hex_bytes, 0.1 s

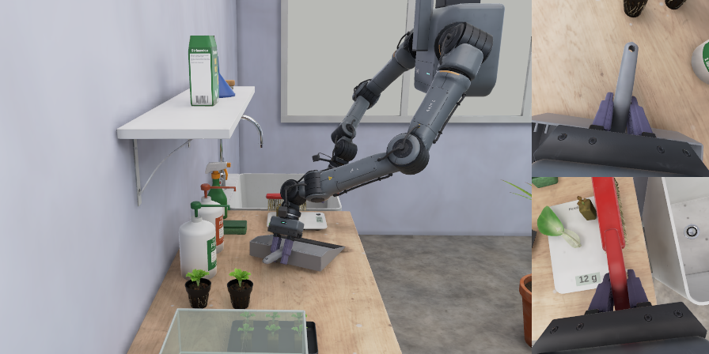R 211 609 1854, -42 91 2, 4 0 100, 26. L 35 648 1384, -24 86 -44, -88 0 48, 26. Base. Camera 688, 0 27 96, 100 1 0

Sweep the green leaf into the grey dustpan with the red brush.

7F7804810800800800FEF7D87E87ED86B7FF735FFF800800800
